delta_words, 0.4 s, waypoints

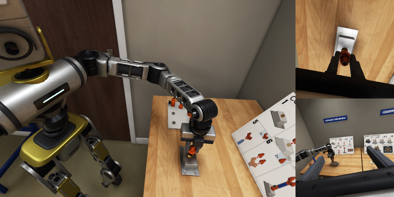R -325 117 64, 99 10 12, 13 -9 -99, 110. L 170 536 338, 0 100 0, 99 0 -13, 26. Base. Camera 624, -1 64 77, 100 1 0

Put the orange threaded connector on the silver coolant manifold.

R right 0 L down 21 tipaway 0 close 26 B500500500
